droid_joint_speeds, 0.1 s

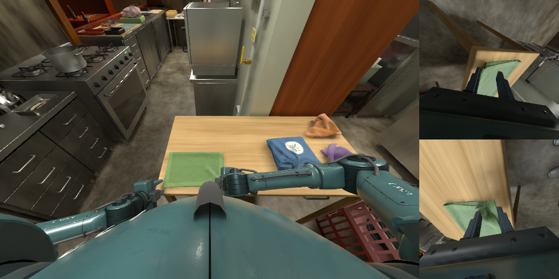R joints 53 31 -100 116 22 -74 10, 363 -53 838, 42 13 -90, -91 6 -41, 34. L joints 11 62 -68 127 -13 -52 5, 343 207 841, 67 -17 -72, 74 14 65, 33. Torso joints 485. Base. Head 0 49. Camera 107 0 1410, 66 0 -75, 0 -100 0

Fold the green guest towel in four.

[0.05, 0.04, 0.04, 0.24, 0.05, -0.19, 0.03, 0.69, -0.04, 0.13, 0.02, 0.25, 0.01, -0.13, 0.01, 0.70, 0.000, 0.000, 0.000, 0.00, 0.00, 0.00]
